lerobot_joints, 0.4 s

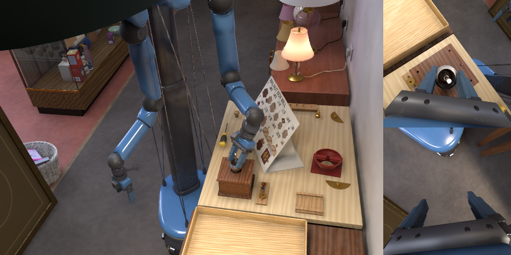R joints 78 -10 71 0 -62 0, 132 -449 726, 0 0 -100, 98 22 0, 94. L joints -19 10 88 28 -88 109, 474 -30 954, -1 -50 -87, -100 2 0, 47. Torso joints 831. Base. Camera 1471 -738 2111, -70 37 -61, 53 84 -10
{"right_j1.pos": 77.5, "right_j2.pos": -9.7, "right_j3.pos": 71.5, "right_j4.pos": 0.0, "right_j5.pos": -61.6, "right_j6.pos": -0.3, "right_grip.pos": 100, "left_j1.pos": -18.7, "left_j2.pos": 9.7, "left_j3.pos": 87.6, "left_j4.pos": 28.3, "left_j5.pos": -87.5, "left_j6.pos": 108.9, "left_grip.pos": 50, "t1.pos": 830.9, "forward.pos": 0.0, "left.pos": 0.0, "turn_left.pos": 0.0}

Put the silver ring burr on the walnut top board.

{"right_j1.pos": 77.6, "right_j2.pos": -9.7, "right_j3.pos": 71.5, "right_j4.pos": 0.0, "right_j5.pos": -61.6, "right_j6.pos": -0.3, "right_grip.pos": 100, "left_j1.pos": -18.7, "left_j2.pos": 9.5, "left_j3.pos": 87.1, "left_j4.pos": 28.2, "left_j5.pos": -86.9, "left_j6.pos": 108.5, "left_grip.pos": 39, "t1.pos": 831.0, "forward.pos": -0.1, "left.pos": 0.1, "turn_left.pos": 0.0}
